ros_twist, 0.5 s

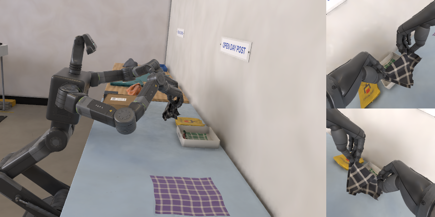R 606 -58 236, 19 31 -93, 93 26 27, 0, tips 16 44 122, 21 57 125, 4 56 124, -12 54 122, -28 56 109. L 606 59 249, 19 -20 -96, -93 29 -24, 0, tips 16 -38 125, 22 -51 126, 4 -48 126, -13 -47 121, -28 -49 109. Base. Camera 340 -1668 674, 12 95 -28, 99 -10 10

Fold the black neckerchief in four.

right_twist: {linear: {x: 0.001, y: -0.001, z: 0.001}, angular: {x: -0.02, y: 0.00, z: 0.00}}
right_gripper: {position: 0.000}
right_thumb: {thumb_x: 0.000, thumb_y: 0.002, thumb_z: 0.000}
right_index: {index_x: 0.000, index_y: 0.000, index_z: 0.000}
right_middle: {middle_x: 0.000, middle_y: 0.000, middle_z: 0.000}
right_ring: {ring_x: 0.000, ring_y: -0.002, ring_z: 0.000}
right_little: {little_x: 0.000, little_y: -0.002, little_z: 0.000}
left_twist: {linear: {x: 0.000, y: 0.000, z: -0.001}, angular: {x: 0.00, y: 0.00, z: 0.00}}
left_gripper: {position: 0.000}
left_thumb: {thumb_x: 0.000, thumb_y: 0.000, thumb_z: 0.000}
left_index: {index_x: 0.000, index_y: 0.000, index_z: 0.000}
left_middle: {middle_x: 0.000, middle_y: 0.000, middle_z: 0.000}
left_ring: {ring_x: 0.000, ring_y: 0.000, ring_z: 0.000}
left_little: {little_x: 0.000, little_y: 0.000, little_z: 0.000}
cmd_vel: {linear: {x: 0.000, y: 0.000}, angular: {z: 0.000}}
